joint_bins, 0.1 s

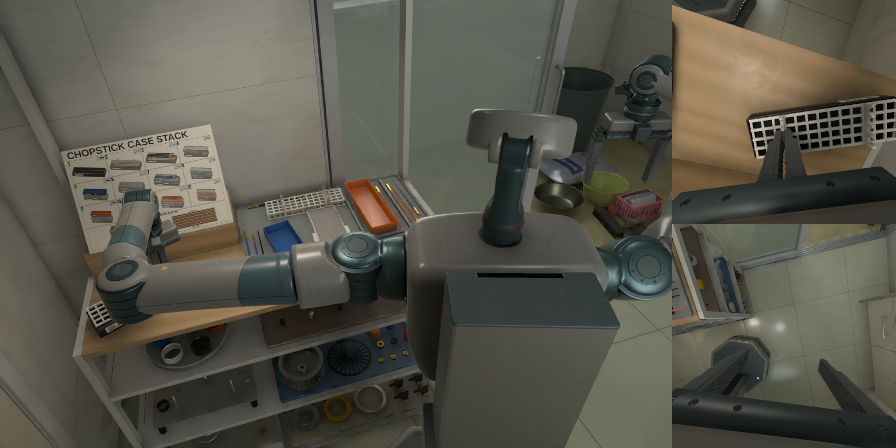R joints 133 65 -112 117 -67 98 -130, 469 -377 278, 0 0 -100, 0 -100 0, 128. L joints 93 102 -97 86 -94 83 -151, 335 811 55, 3 8 -100, -70 71 3, 5. Torso joints 649. Base. Camera -570 186 951, 78 11 -61, 8 -99 -7

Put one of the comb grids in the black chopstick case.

128 128 128 128 128 128 128 255 127 127 127 125 130 129 126 0 128 128 128 128
